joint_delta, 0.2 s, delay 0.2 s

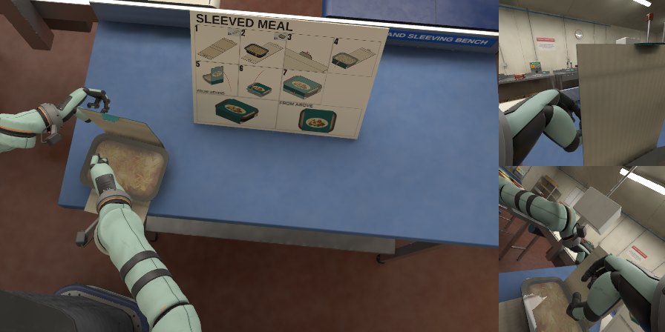R joints 144 86 -126 128 -128 20 -119, 517 -139 1046, 29 30 -91, 74 53 41, 14, tips 14 21 91, 14 58 92, 5 36 62. L joints 82 30 -46 85 52 -60 100, 671 -73 1012, 23 -70 -68, -97 -6 -25, 0, tips 14 -33 90, 16 -42 91, 5 -37 57. Torso joints 170. Base. Camera 360 -506 1963, 28 8 -96, 30 -95 1

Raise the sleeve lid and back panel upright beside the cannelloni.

R499499500499501499500501t500500500i500500500m500500500 L500500500498500501499500t501498500i500502498m500500500 B496499500
